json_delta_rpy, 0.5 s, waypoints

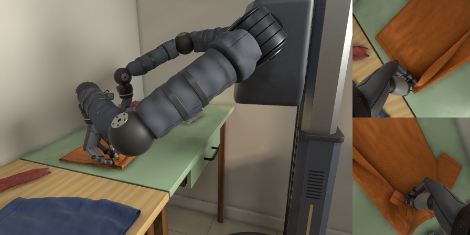R 548 -95 829, -62 -25 -75, 69 28 -67, 0, tips 17 42 125, 22 54 127, 8 52 126, -12 47 122, -27 49 109. L 490 192 828, -67 -1 -74, -74 0 67, 0, tips 13 -40 124, 22 -50 126, 2 -50 125, -13 -47 122, -28 -49 109. Base. Camera 35 823 1201, 33 -89 -31, -94 -34 -4

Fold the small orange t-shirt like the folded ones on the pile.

{"right": {"position": {"x": -10.8, "y": -0.7, "z": -0.7}, "rotation": {"roll": 0.0, "pitch": 0.1, "yaw": 0.0}, "thumb": {"thumb_x": 4.1, "thumb_y": 44.2, "thumb_z": -26.1}, "index": {"index_x": -3.5, "index_y": -26.8, "index_z": -13.8}, "middle": {"middle_x": -3.6, "middle_y": -13.3, "middle_z": -7.2}, "little": {"little_x": 0.1, "little_y": 0.0, "little_z": 0.0}}, "left": {"position": {"x": -6.3, "y": -0.1, "z": -0.1}, "thumb": {"thumb_x": 7.6, "thumb_y": -40.7, "thumb_z": -24.8}, "index": {"index_x": -3.9, "index_y": 24.3, "index_z": -13.2}, "middle": {"middle_x": 2.7, "middle_y": 11.8, "middle_z": -7.1}, "ring": {"ring_x": 0.0, "ring_y": -0.6, "ring_z": -0.1}}}
